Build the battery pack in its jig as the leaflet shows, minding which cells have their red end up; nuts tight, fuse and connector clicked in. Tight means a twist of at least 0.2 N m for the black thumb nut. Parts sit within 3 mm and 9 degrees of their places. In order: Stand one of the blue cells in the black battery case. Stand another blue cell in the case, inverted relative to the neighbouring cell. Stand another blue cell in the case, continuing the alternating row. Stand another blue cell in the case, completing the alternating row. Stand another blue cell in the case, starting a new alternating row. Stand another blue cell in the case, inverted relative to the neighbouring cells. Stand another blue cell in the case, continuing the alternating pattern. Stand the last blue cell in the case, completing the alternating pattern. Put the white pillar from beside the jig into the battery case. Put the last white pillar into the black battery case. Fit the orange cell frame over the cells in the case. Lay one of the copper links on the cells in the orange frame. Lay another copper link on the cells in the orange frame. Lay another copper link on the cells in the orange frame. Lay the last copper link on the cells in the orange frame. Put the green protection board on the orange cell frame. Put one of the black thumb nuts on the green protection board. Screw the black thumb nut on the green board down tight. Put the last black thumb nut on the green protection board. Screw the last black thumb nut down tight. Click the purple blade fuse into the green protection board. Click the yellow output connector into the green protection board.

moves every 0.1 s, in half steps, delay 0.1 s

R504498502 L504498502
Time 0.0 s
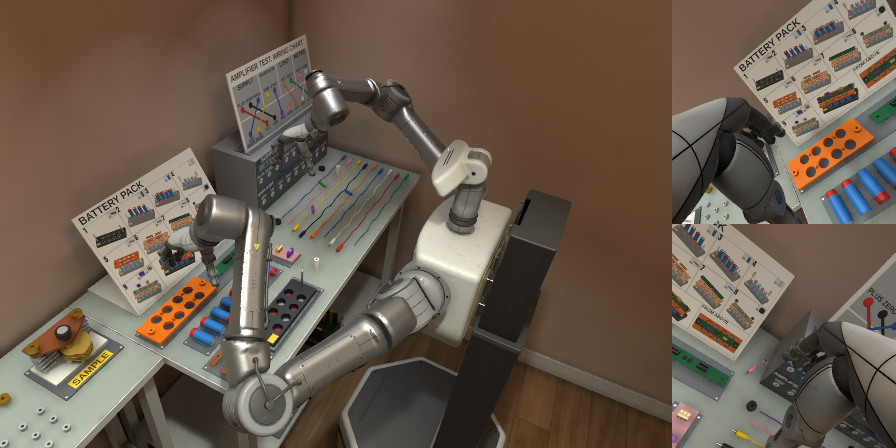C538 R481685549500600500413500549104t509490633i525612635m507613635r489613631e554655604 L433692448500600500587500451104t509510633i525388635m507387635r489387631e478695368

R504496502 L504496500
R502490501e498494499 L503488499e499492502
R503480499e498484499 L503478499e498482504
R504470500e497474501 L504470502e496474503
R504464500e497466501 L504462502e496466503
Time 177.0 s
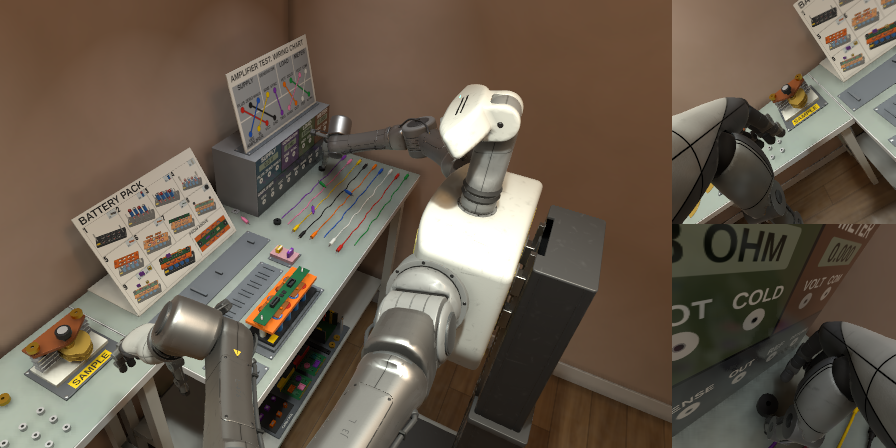C538 R504742655481598501506500600027t514520634i517581635m507547580r489543571e575667569 L433690380500600500589500454104t509510633i525388635m507387635r489387631e493632287

R496524498t500507499i500494499m500500498r500500499
R497524501t500501500i500499500m499500500r500500501
R496522498t500504499i500496499m499500500r500500499
R497516496t500498500i500501500m500500501r500500501
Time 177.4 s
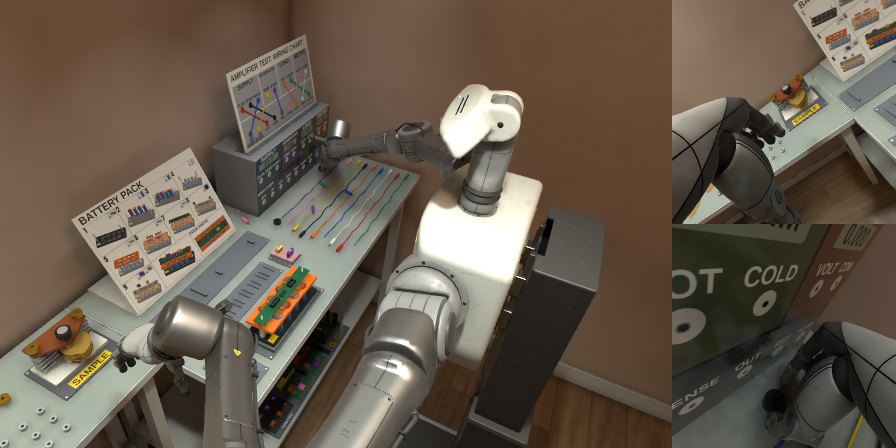C538 R503746655481598501506500600021t514525634i516577635m507547579r489543571e572670568 L433690380500600500589500454104t509510633i525388635m507387635r489387631e493632287

R499508497
hold
hold
hold
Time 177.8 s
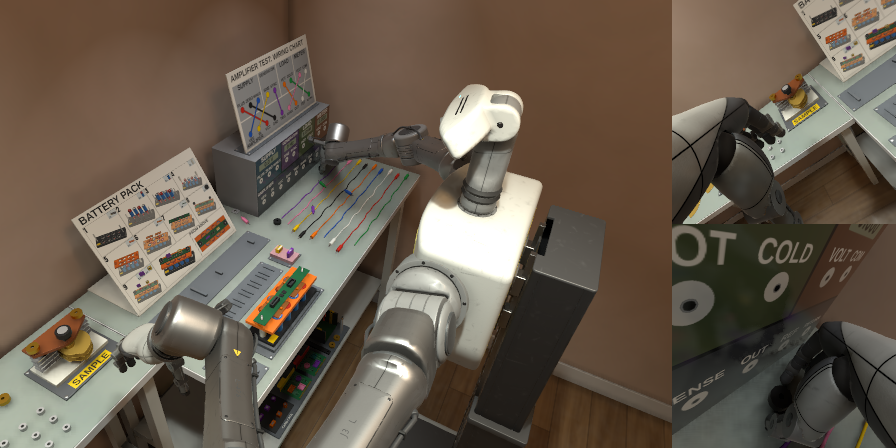C538 R502749655481598501506500600023t514523634i516578635m507547580r489543572e570672567 L433690380500600500589500454104t509510633i525388635m507387635r489387631e493632287

hold
hold
R504496497
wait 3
Rt501503500i500498500
Rt501504500i500496500
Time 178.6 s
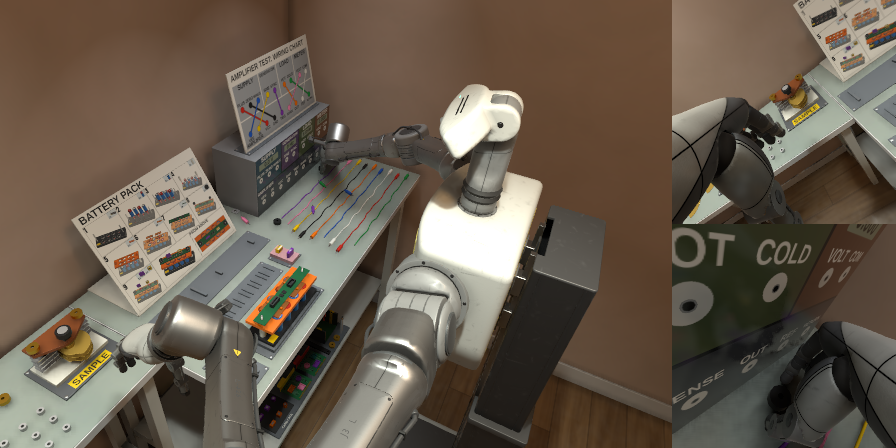C538 R502749655481598501506500600023t514523634i516578635m507547580r489543572e570672567 L433690380500600500589500454104t509510633i525388635m507387635r489387631e493632287

hold
Rt501503500i500496500
Rt501503500i500496500
hold
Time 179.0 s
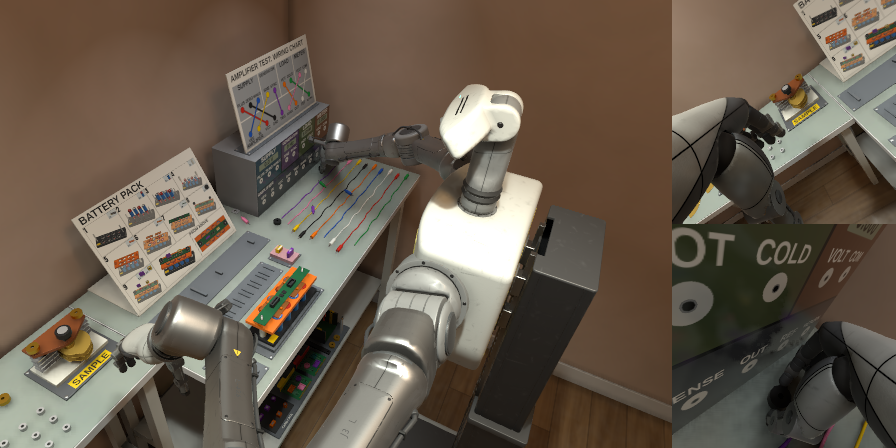C538 R502749655481598501506500600017t515527634i517574635m507547580r489543572e570672567 L433690380500600500589500454104t509510633i525388635m507387635r489387631e493632287

Rt501503500i500496500
Ri500496500
Rt501503500i500496500
Rt500501500i500498500r500500499
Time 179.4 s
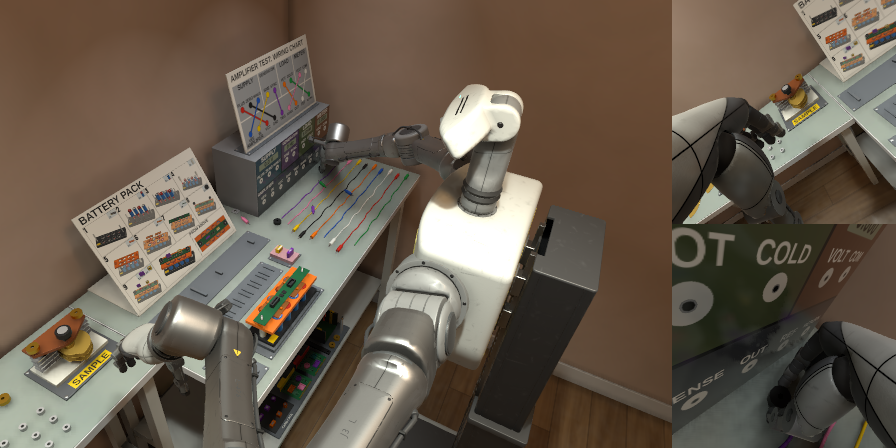C538 R502749655481598501506500600012t515530634i517571635m507547580r489543572e570672567 L433690380500600500589500454104t509510633i525388635m507387635r489387631e493632287

Rt500506498i500495498m500500498r500500498
Rt500510497i501490497m500500496r500500497
R504494497t500510497r500500497e493492501
R504484497t500510498m500500497r500500497
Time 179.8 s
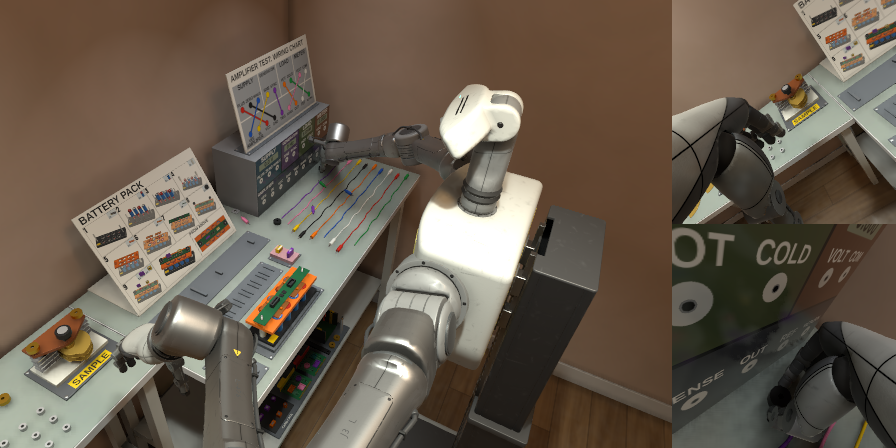C538 R502749655481598501506500600010t515532633i516569635m507547577r489543569e570672567 L433690380500600500589500454104t509510633i525388635m507387635r489387631e493632287

R508474493t500510498i501490497m500500497r500500497
R514472480t500510498m500500497r500500497
R517474479t500510498m500500497r500500497
Rt500510498m500500497r500501497
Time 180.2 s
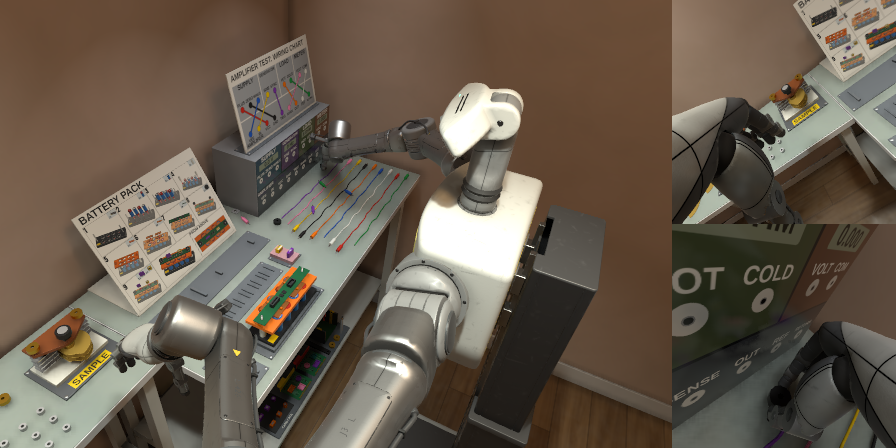C538 R504744653481598502506499600010t515532634i516569635m507547573r489544565e575668569 L433690380500600500589500454104t509510633i525388635m507387635r489387631e493631287

Rt500510498m500500497r500501497
Rt500510497m500500497
Rt500510497m500501497r500501498
R502494496t500510497 L502494496
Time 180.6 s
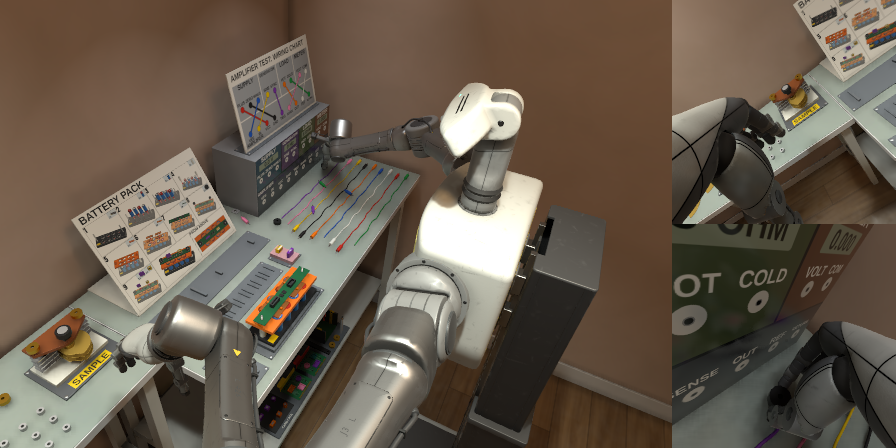C538 R504743652481598501506500600010t515532634i516569635m507547570r489545562e578666570 L433690380500600500589500454104t509510633i525388635m507387635r489387631e493631287

R504484497t500510498i502490498r500501499e494490499 L504486497e496486503
R503474499t500510498r500501499e492478498 L504476497e496472503
R501462498t500510497e492466498 L504464497e496458503
R501454498t500510497i501490497e494460499 L502454496e496452503
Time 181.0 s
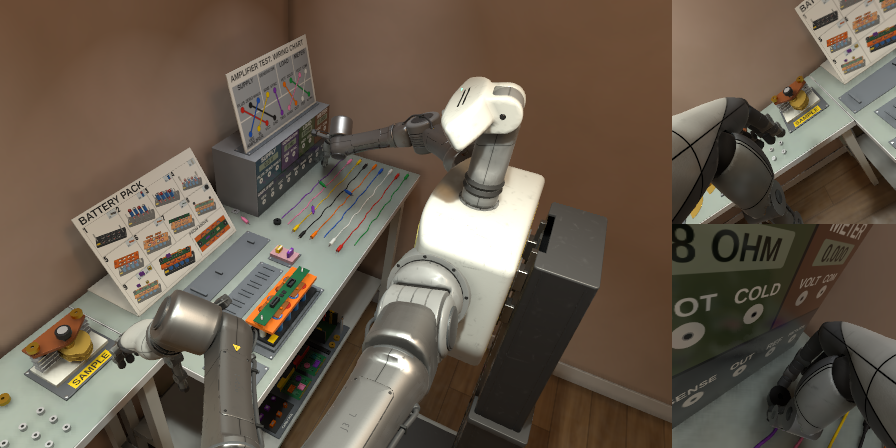C538 R505740652481598501506500600011t515532634i517569635m507548568r489546561e578663570 L433688380500600500589500454104t509510633i525388635m507387635r489387631e493629287

R503444499t500510497e496452500 L502444496e499448502
R504440497t500509498e497450501 L502440496e499448502
R502446496t500510497e496454500 L504448497e496448503
R501450498t500510497e492456498 L504452497e496446503
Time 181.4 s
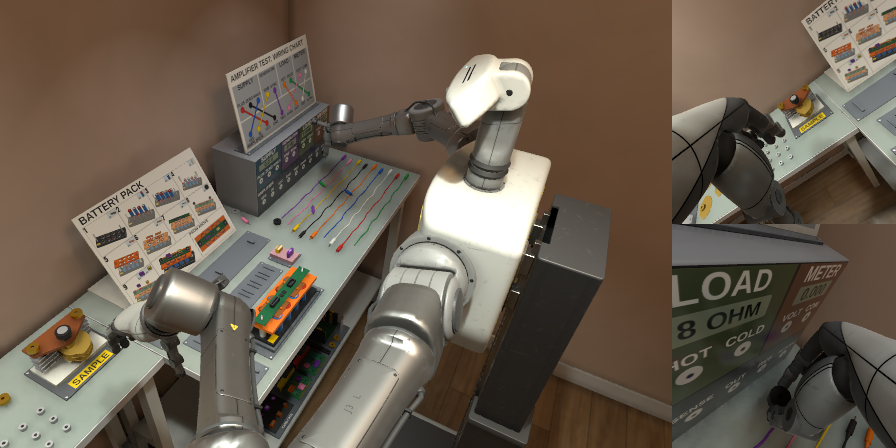C538 R505728652480598501506500600011t515532634i516569635m507548568r489546560e579653570 L433675380500600500589500454104t509510633i525388635m507387635r489387631e493619287

R501454498t500510497e492458498 L502454496e496448503
R501450498t500510497e494456499 L502450496e496448503
R502452496t500510497e494456499 L504452497e496448503
R504450497t500510497e494456499 L504452497e496448503
